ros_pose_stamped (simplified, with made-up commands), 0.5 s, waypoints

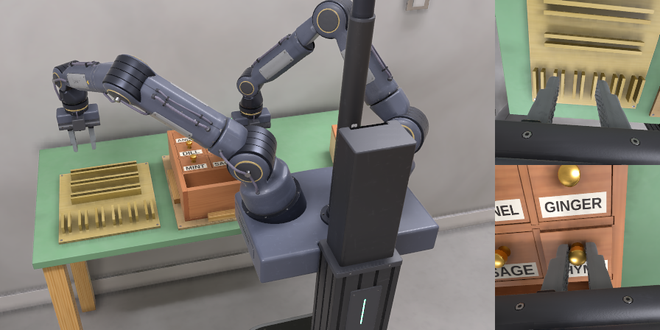R 374 122 139, 1 0 -100, -1 -100 0, 18. L 407 607 205, 0 0 -100, -1 -100 0, 40. Base. Camera -1039 509 1147, 78 -21 -59, -26 -97 0
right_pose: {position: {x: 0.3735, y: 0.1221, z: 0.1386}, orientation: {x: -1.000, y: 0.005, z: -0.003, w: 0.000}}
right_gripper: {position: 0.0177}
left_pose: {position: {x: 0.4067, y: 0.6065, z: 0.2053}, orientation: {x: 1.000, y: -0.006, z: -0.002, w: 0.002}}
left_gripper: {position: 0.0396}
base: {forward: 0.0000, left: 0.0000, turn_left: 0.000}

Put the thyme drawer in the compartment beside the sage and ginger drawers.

right_pose: {position: {x: 0.3727, y: 0.1221, z: 0.1284}, orientation: {x: -1.000, y: 0.005, z: -0.003, w: -0.001}}
right_gripper: {position: 0.0000}
left_pose: {position: {x: 0.4065, y: 0.6065, z: 0.2054}, orientation: {x: 1.000, y: -0.006, z: -0.001, w: 0.002}}
base: {forward: 0.0001, left: 0.0000, turn_left: 0.000}
